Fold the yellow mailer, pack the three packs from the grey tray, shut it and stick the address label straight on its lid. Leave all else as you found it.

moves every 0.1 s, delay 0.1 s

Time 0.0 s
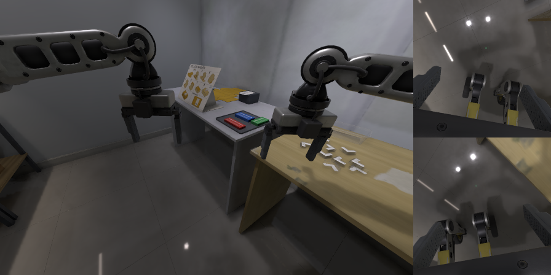C532 R552563320500600500600500493110e607518274 L466555330500600500600500493110e405510292 E503532

hold
R500498500 L500499500
R500495500e500495500 L500495500e500495500
R500489500e500489500 L500489500e500489500
R500484500e500484500 L500484500e500483500
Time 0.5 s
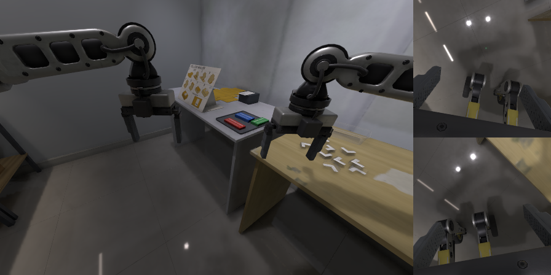C532 R552563320500600500600500493110e607519274 L466555330500600500600500493110e405511292 E503532

R500480500e500481500 L500480500e500480500
R500476500e500478500 L500476500e501478500
R500475500e499477500 L500475500e501478500
R500478500e500479500 L500478500e500479500
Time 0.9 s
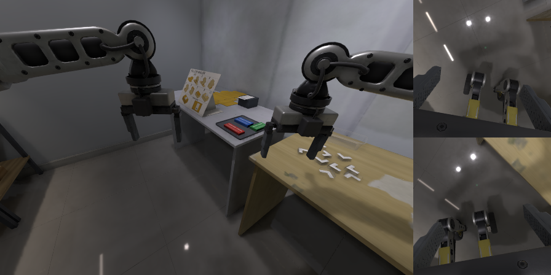C532 R552561320500600500600500493110e607519274 L466554330500600500600500493110e405511292 E503532

R500479500e500479500 L500478500e500479500
R500479500e500479500 L500479500e500479500
R500479500e500479500 L500479500e500479500
R500479500e500479500 L500479500e500479500
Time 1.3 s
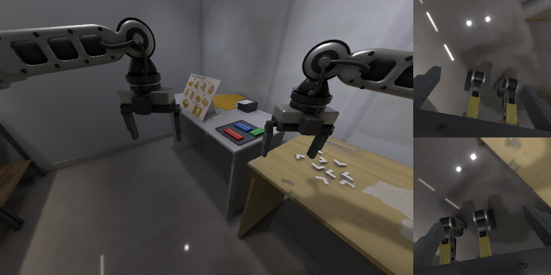C532 R552561320500600500600500493110e607519274 L466553330500600500600500493110e405511292 E503532

R500480500e500479500 L500480500e500480500
R500480500e500480500 L500480500e500480500
R500481500e500480500 L500481500e500480500
R500480500e500480500 L500480500e500480500
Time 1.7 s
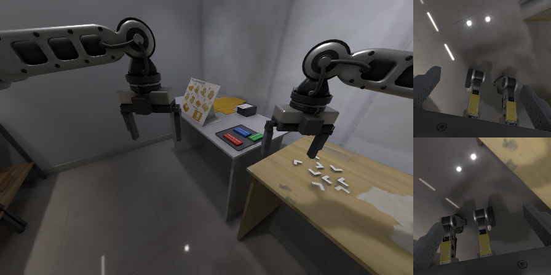C532 R552561320500600500600500493110e607519274 L466553330500600500600500493110e405511292 E503532

R500481500e500480500 L500481500e500480500
R500481500e500480500 L500480500e500480500
R500481500e500480500 L500480500e500480500
R500479500e500480500 L500480500e500480500
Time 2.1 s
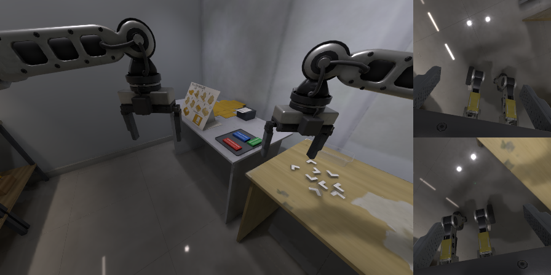C532 R552561320500600500600500493110e607519274 L466553330500600500600500493110e405511292 E503532

R500479500e500480500 L500480500e500480500
R500481500e500481500 L500481500e500480500
R500481500e500481500 L500480500e500480500
R500481500e500481500 L500481500e500481500
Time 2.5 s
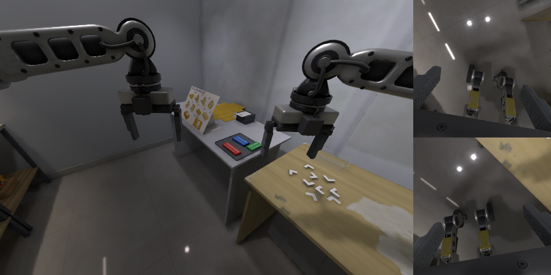C532 R552561320500600500600500493110e607519274 L466553330500600500600500493110e405510292 E503532

R500483500e500482500 L500483500e499482500
R500488500e501484500 L500488500e499484501
R500494500e501490500 L500494500e499491501
hold
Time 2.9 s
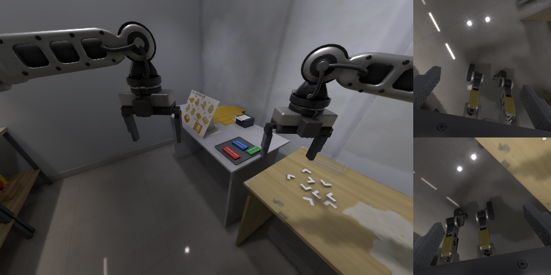C532 R552563320500600500600500493110e607519274 L466555330500600500600500493110e405511292 E503532

hold
hold
L500499500
hold
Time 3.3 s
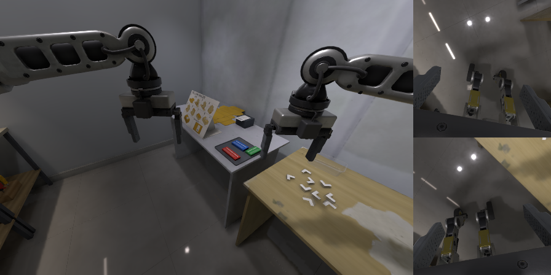C532 R552563320500600500600500493110e607518274 L466555330500600500600500493110e405510292 E503532

B501500501
B504500502
B509500505
B515500508
B520500511
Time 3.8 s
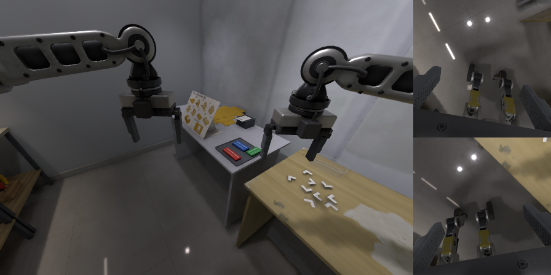C532 R552563320500600500600500493110e607518275 L466555330500600500600500493110e405510293 E503532

B524500513
B528501515
B533501518
B538501521
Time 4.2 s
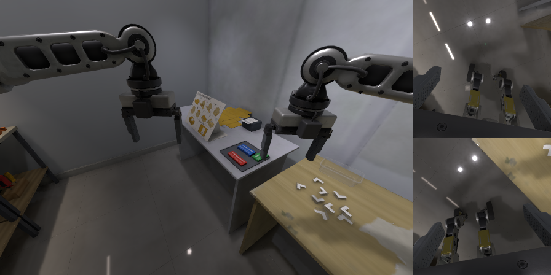C532 R552563320500600500600500493110e607518275 L466555330500600500600500493110e405510293 E503532

B542501523
B546501525
L499500500 B549501527
B553501529
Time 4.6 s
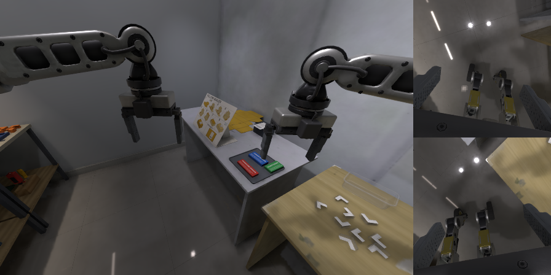C532 R552563320500600500600500493110e607518275 L466555330500600500600500493110e405510292 E503532

B556501531
B559502532
B562502534
R499500501 B565502535
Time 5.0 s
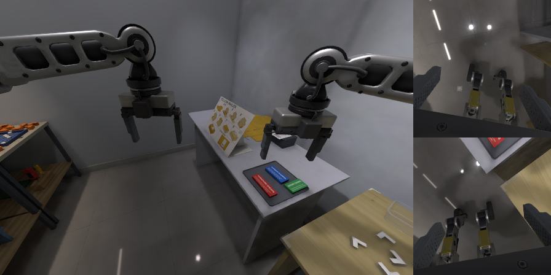C532 R552563320500600500600500493110e607518275 L466555330500600500600500493110e405510292 E503532

B568502537
B570503538
B571503539
B572503539
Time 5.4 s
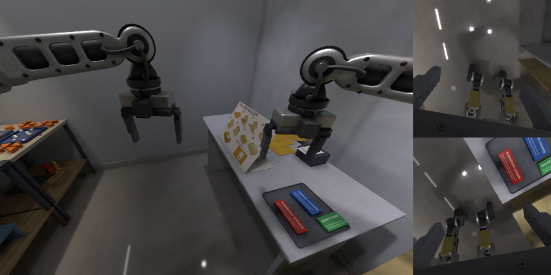C532 R552563321500600500600500493110e606518275 L466555330500600500600500493110e405510292 E503532

B573502540
B574502541
B574503541
B574503541
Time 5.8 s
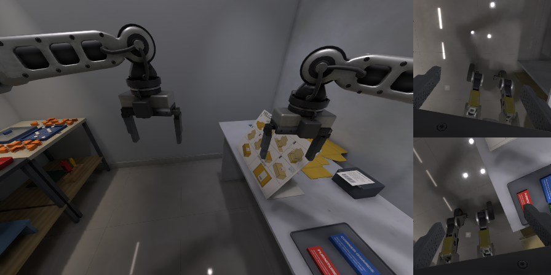C532 R552563321500600500600500493110e607518275 L466555330500600500600500493110e405510292 E503532

B574503540
B574503540
B573503540
B572502540
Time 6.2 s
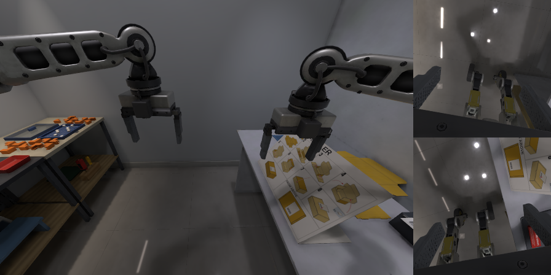C532 R552563321500600500600500493110e606518275 L466555330500600500600500493110e405510292 E503532

B570502538
B568502537
B566502536
B564502535
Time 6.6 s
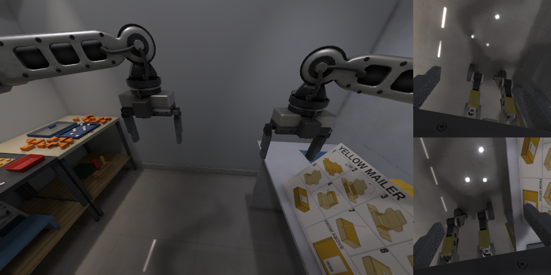C532 R552563320500600500600500493110e606518275 L466555330500600500600500493110e405510292 E503532

B561502533
R500500499 B558502532
B554502530
B551501528
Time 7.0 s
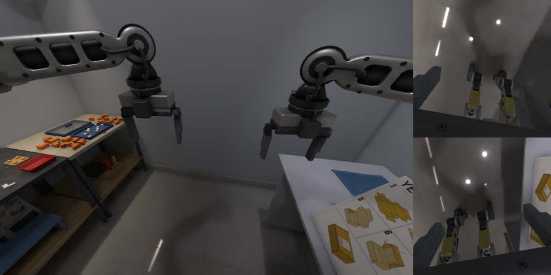C532 R552563320500600500600500493110e607518274 L466555330500600500600500493110e405510292 E503532

B547501526
B544501524
B540501522
B535501519
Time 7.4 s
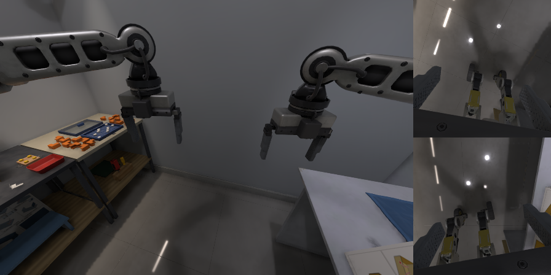C532 R552563320500600500600500493110e607518274 L466555330500600500600500493110e405510292 E503532

B530500517
L501499499 B526500514
B522500512
B517500509
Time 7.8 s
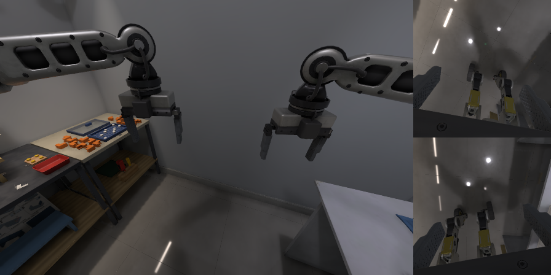C532 R552563320500600500600500493110e607518274 L466555330500600500600500493110e405510292 E503532

B512500506
B507500504
B502500501
B501500496
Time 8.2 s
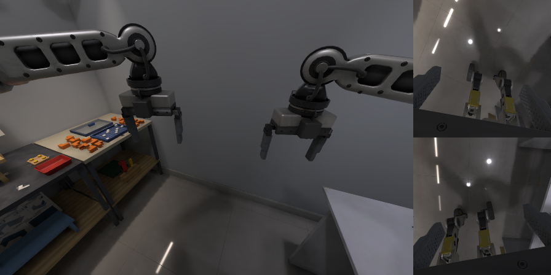C532 R552563320500600500600500493110e607518274 L466555330500600500600500493110e405510292 E503532

B503500490
R501500500 B505500485
B507500479
B509500473
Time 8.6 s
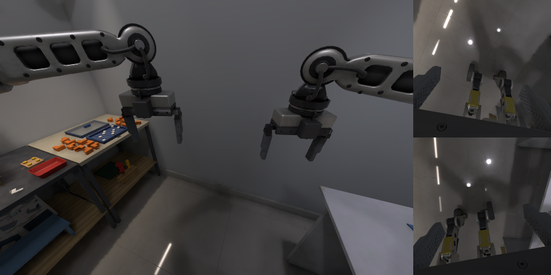C532 R552563320500600500600500493110e607518274 L466555330500600500600500493110e405510292 E503532

L501500500 B511500468
B512500462
R501500500 B513499457
B515499452
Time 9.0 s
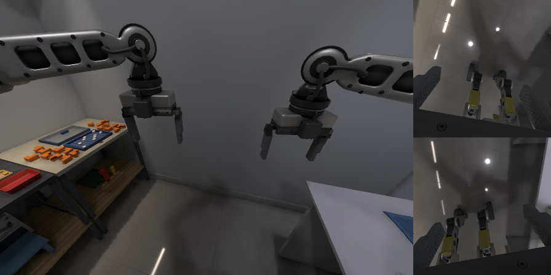C532 R552563320500600500600500493110e608518273 L466555330500600500600500493110e406510295 E503532

B517499447
B518499443
B520499439
L501500500 B521499434
